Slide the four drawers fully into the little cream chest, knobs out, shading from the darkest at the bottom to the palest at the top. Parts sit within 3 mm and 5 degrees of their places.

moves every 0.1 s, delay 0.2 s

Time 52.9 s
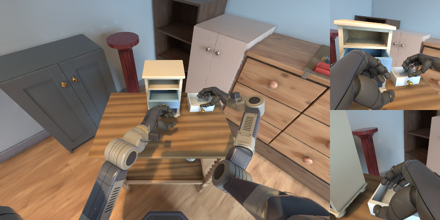C548 R544628384424565511491473596042t514518625i521575625m504575625r488576622l472577610e552621288 L506610340573559536514538409022t515472624i521435626m504435625r487435622l473433609e445634238 E500548

L499500526m499499500r500499500
L499499524
L499498521
L499499515
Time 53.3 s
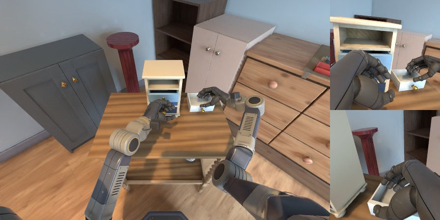C548 R544628384424565511491473596042t514518625i521575625m504575625r488576622l472577610e552621288 L506611351573559536514539409022t515472624i521435626m504436625r488435622l473433609e449634246 E500548

L499499509
L499499504
L499500501i500500499m500497500
L499500495
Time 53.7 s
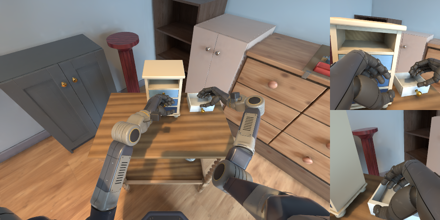C548 R544628384424565511491473596042t514518625i521575625m504575625r488576622l472577610e552621288 L506610357573559536514539409021t515472624i521435626m504438625r488435622l473433609e451634252 E500548

L500500490m500496501
L500499491
Lm500500501
L500499498m500501500
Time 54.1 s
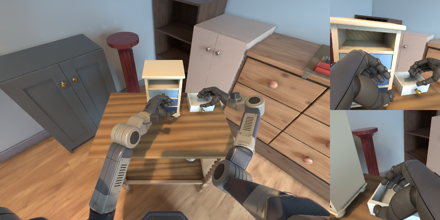C548 R544628384424565511491473596042t514518625i521575625m504575625r488576622l472577610e552621288 L506611354573558536514539409022t515472624i521435625m504434625r488435622l473433609e451634250 E500548

hold
hold
hold
R496507500t501507500i500495500m500495500r500495500l500497500 L496499491500501500500t500509501i500490501m500491500r500490500l500490500
R493516500 L490499482499502500500t500517501i500482501m500483500r500484500l500484500
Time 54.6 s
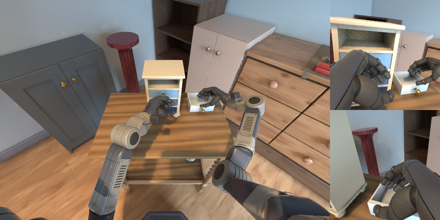C548 R544628384424565511491473596042t514518625i521575625m504575625r488576622l472577610e552621288 L506611354573559536514538409022t515472624i521435625m504435625r488435622l473433609e450634249 E500548

R491522500t500507500i500495500m500495500r500495500l500496500 L478501478498503499500t500524500i500476500m500481500r500478500l499480500
R491523500t500505500i500496500m500495500r500495500l500496500 L466503477498503499500m500483500l500486499
R494520500t500505500i500496500m500495500r500495500l500496500 L459504476497504500500i500492499r500490500
R497514500t500505500i500495500m500495500r500495500l500495500 L457505476497505500500t500503500l501497499
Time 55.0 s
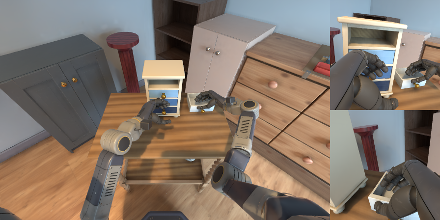C548 R541635384424565511490473596029t515526625i521570625m504570625r488570622l472574610e551622287 L499611347574559532511537408062t515492625i521414626m504417626r487415622l472412610e448634244 E500548

R499507499t500505500i500495500m500495500r500495500l500495500 L456505476498505499500
R500502499t500505500i500495500m500495500r500495500l500495500 L456505476498505499500
Rt500505500i500495500m500495500r500495500l500494500 L456505476497505499500
Rt500505500i500495500m500495500r500495500l500494500 L456506477497504499500
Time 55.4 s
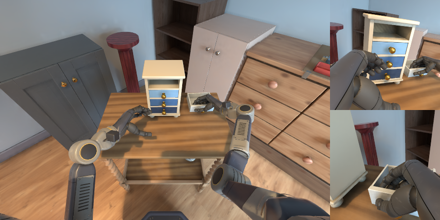C548 R540641385424565511491473596015t515533625i521563625m504562625r488563622l472567610e550623285 L478614335577559525505533406073t515497625i521410625m504409626r487409622l473408608e447633232 E500548

Rt500501500i500497500m500495500r500495500l500494500 L458505478497504500500
Ri500500499m500495500r500495500l500494500 L462505480497504500500
Rm500494500r500495500l500494500 L471504485498504499500
Rt500510497i500495499m500499499r500496500l500495500 L481502490
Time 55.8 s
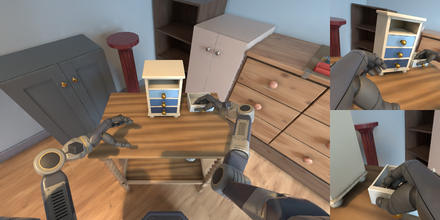C548 R540641385424565511491473596010t515534625i521561626m504557626r488557622l472560610e551623286 L462615326578560519501530404073t515497625i521410625m504409626r487409622l473407608e449633231 E500548

Rt501521493i500489497m500497497 L491501495499501500500
Rt503530487i499485495m501494495 L497500498
Rt503530487i499484494m501492496r501495498
hold
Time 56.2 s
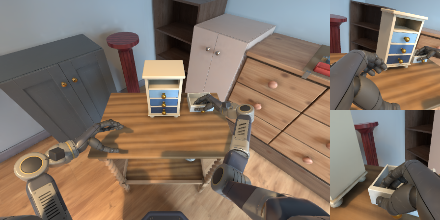C548 R540641385425565511491473596007t516536625i521560625m504556625r488553622l473555610e551623286 L455617322579559516498528404073t515497625i521410625m504409626r487409622l473407608e451634235 E500548

R500498499
R500490499501500501500
R500479498l498500500
R500468498502500500500r500496498l500500499
R500460497502500499500
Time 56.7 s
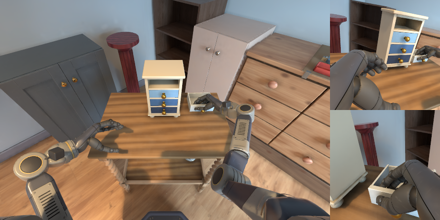C548 R540639384424564511491473596006t516537624i521560626m504556625r488552622l473554610e550623285 L455617322579559516498528404073t515497625i521410625m504409626r487409622l473407608e451634235 E500548

R500456497502500499500
R500457495503500500500
R500461486503500500500
R500465474503500500500t501528487i499483493r500498499
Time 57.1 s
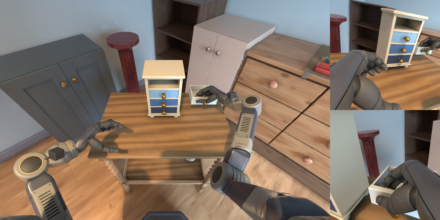C548 R541623384425565513491470595006t517537625i521560626m504556625r488552621l473554609e550621287 L455617322579559516498528404073t515497625i521410625m504409626r487409622l473407608e451634235 E500548

R500475461503500500500
R500485452503500500500
R500490449503500500500
R500491448503500500500t500527488r501497499
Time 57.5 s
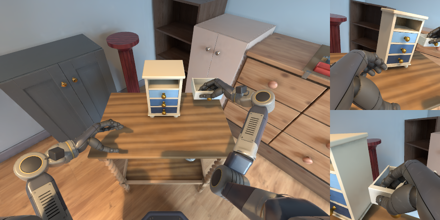C548 R541609373425564516491466594006t517537624i521560626m504556625r487552622l473554609e549624283 L455617322579559516498528404073t515497625i521410625m504409626r487409622l473407608e451634235 E500548

R500491448502499500500
R499491449502499500500
R496490451503499500500
R490490454503499499500
